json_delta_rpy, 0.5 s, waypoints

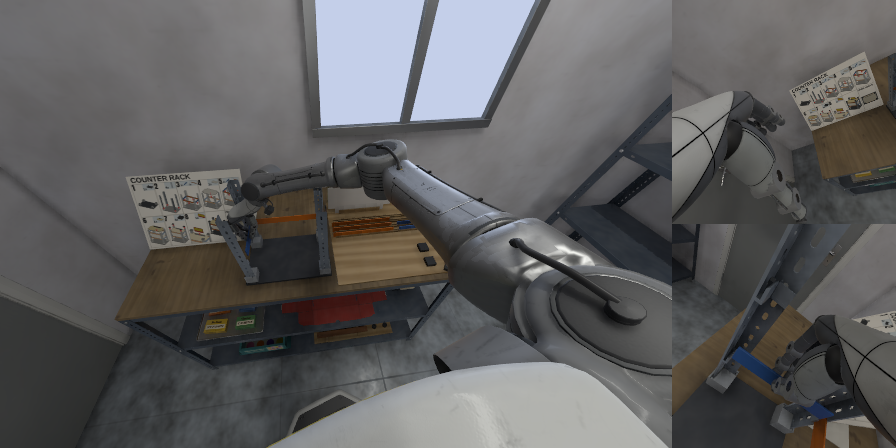R 703 57 1008, -2 2 -100, 20 98 1, 0, tips 17 42 134, 25 57 136, 6 57 135, -12 56 131. L 537 442 1434, 0 0 -100, -100 0 0, 104, tips 9 10 133, 25 -112 135, 7 -113 135, -11 -113 131. Base. Head -23 47. Camera 130 -28 1600, 63 -27 -73, -39 -92 0

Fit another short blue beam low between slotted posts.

{"right": {"position": {"x": 3.7, "y": 13.7, "z": -0.3}, "rotation": {"roll": 0.0, "pitch": -0.3, "yaw": -0.1}, "thumb": {"thumb_x": -1.0, "thumb_y": 13.0, "thumb_z": -5.0}, "index": {"index_x": -2.6, "index_y": -8.7, "index_z": -4.1}, "middle": {"middle_x": -0.4, "middle_y": -2.0, "middle_z": -0.6}, "ring": {"ring_x": 0.1, "ring_y": -2.3, "ring_z": -1.1}}, "left": {"position": {"x": -0.2, "y": -0.3, "z": 0.0}, "rotation": {"roll": 0.1, "pitch": 0.0, "yaw": 0.0}}, "base": {"forward": 0.1, "left": 0.1, "turn_left": 0.0}, "head": {"pan": -0.1, "tilt": 0.1}}
